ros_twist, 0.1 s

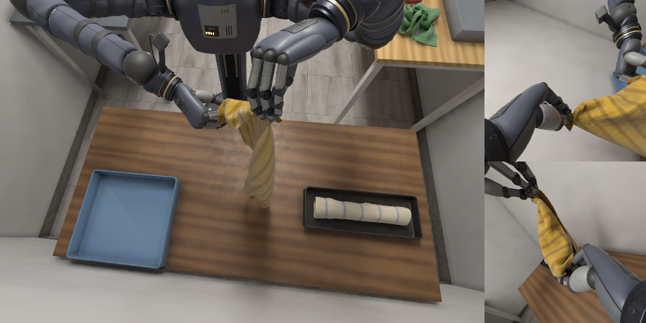R 519 74 390, -23 86 -46, 97 25 -2, 0, tips 14 38 125, 20 51 126, 3 47 125, -12 47 122, -28 48 109. L 617 143 558, 65 -18 -74, -21 89 -40, 0, tips 14 -39 125, 18 -52 126, 3 -53 125, -12 -47 122, -27 -49 110. Base. Camera 815 125 877, -32 -4 -95, -4 100 -3

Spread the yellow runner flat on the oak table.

right_twist: {linear: {x: 0.083, y: -0.096, z: 0.008}, angular: {x: -0.45, y: -0.17, z: -0.20}}
right_gripper: {position: 0.000}
right_thumb: {thumb_x: 0.000, thumb_y: 0.000, thumb_z: 0.000}
right_index: {index_x: 0.000, index_y: 0.000, index_z: 0.000}
right_middle: {middle_x: 0.000, middle_y: 0.000, middle_z: 0.000}
right_ring: {ring_x: 0.000, ring_y: 0.000, ring_z: 0.000}
right_little: {little_x: 0.000, little_y: 0.000, little_z: 0.000}
left_twist: {linear: {x: 0.052, y: 0.010, z: -0.012}, angular: {x: -0.44, y: 0.14, z: 0.54}}
left_gripper: {position: 0.000}
left_thumb: {thumb_x: 0.000, thumb_y: 0.000, thumb_z: 0.000}
left_index: {index_x: 0.000, index_y: 0.000, index_z: 0.000}
left_middle: {middle_x: 0.000, middle_y: 0.000, middle_z: 0.000}
left_ring: {ring_x: 0.000, ring_y: 0.000, ring_z: 0.000}
left_little: {little_x: 0.000, little_y: 0.000, little_z: 0.000}
cmd_vel: {linear: {x: 0.000, y: 0.000}, angular: {z: 0.00}}
